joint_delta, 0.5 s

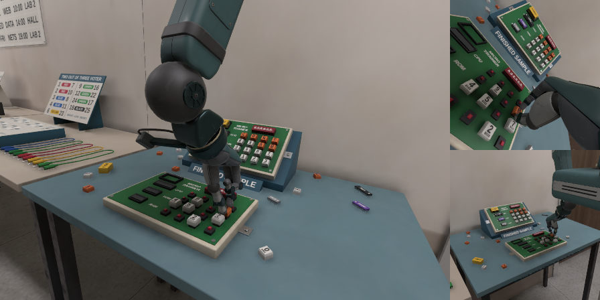R joints 11 72 133 -63 -16, 390 -61 51, 0 -17 -99, 100 2 0, 3, tips 15 33 125, 16 60 126, 6 43 73. Torso joints 842. Base. Camera 63 -249 272, 82 50 -29, 53 -85 5

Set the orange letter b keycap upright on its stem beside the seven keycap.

R499500500500501508t500494500i499506500m500500500 B500500500
